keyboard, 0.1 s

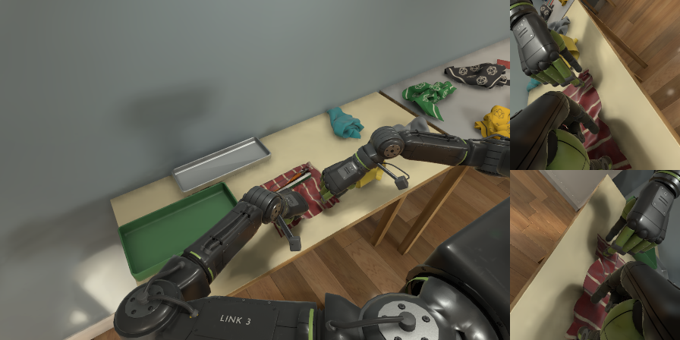R 206 706 536, -11 98 18, -90 -2 -44, 20, tips 15 23 124, 15 71 125, 7 44 74, -10 40 66, -21 39 60. L 77 707 459, -11 98 19, -83 2 -56, 19, tips 15 -23 124, 15 -70 126, 6 -44 74, -10 -40 66, -21 -39 60. Base. Camera 1515, -2 74 68, 100 2 0

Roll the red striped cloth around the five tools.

R> f2 k1 L> f2 k1 l1
